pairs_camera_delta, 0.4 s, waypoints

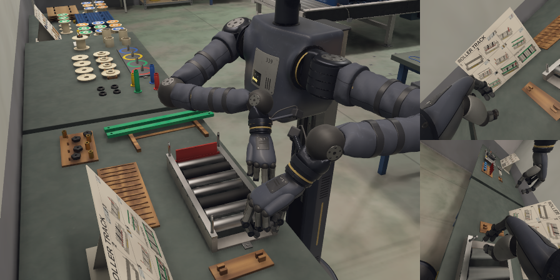R 152 119 1171, 2 87 49, -1 49 -87, 8, tips 15 37 124, 24 55 125, 6 65 125, -10 41 62, -21 40 56. L 115 183 896, 2 87 49, 97 -12 19, 27, tips 15 -26 125, 24 -68 126, 6 -68 125, -10 -40 66, -21 -39 59. Base. Camera 830, -2 -87 -49

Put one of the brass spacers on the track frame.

R: position x=-121 y=-40 z=+79 rotation rx=+0.8 ry=+24.1 rz=+13.3 grip=+19 thumb thumb_x=+0 thumb_y=-11 thumb_z=+1 index index_x=+0 index_y=+13 index_z=+0 middle middle_x=+0 middle_y=+3 middle_z=+1 ring ring_x=+0 ring_y=+0 ring_z=+3 little little_x=+0 little_y=-1 little_z=+2 | L: position x=+0 y=+0 z=+0 rotation rx=-0.1 ry=+0.0 rz=-0.1 grip=+1 thumb thumb_x=+0 thumb_y=+0 thumb_z=+0 middle middle_x=+0 middle_y=+0 middle_z=+0 ring ring_x=+0 ring_y=+0 ring_z=+0 little little_x=+0 little_y=+0 little_z=+0 | base forward=+0 left=+0 turn_left=+0.0
